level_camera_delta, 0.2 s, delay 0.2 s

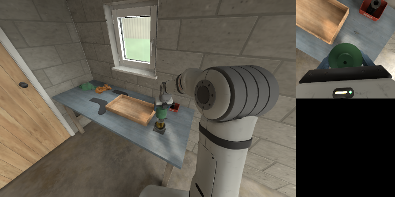R 98 485 553, -4 95 30, 99 0 12, 84. Base. Camera 727, 0 58 82, 100 0 0

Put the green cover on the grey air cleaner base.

R500539500500500500490 B500500500
